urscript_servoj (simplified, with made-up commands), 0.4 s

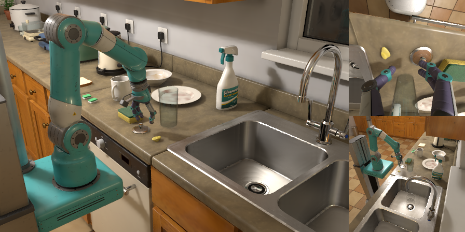R joints -7 -1 127 -13 51 -108, 355 39 239, 17 3 -99, -19 98 0, 44, tips 0 -29 122, 10 29 123, -10 29 123. Torso joints 524. Camera -277 -915 777, 57 71 -42, 78 -63 0
servoj([-0.1197, -0.0202, 2.2203, -0.2189, 0.8976, -1.8902])
rq_move(150)
set_thumb([0.000, -0.029, 0.122])
set_index([0.010, 0.029, 0.123])
set_middle([-0.010, 0.029, 0.123])
set_torso([0.524])

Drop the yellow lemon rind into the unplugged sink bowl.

servoj([0.0406, 0.0997, 2.0816, -0.2986, 1.1143, -2.1908])
rq_move(149)
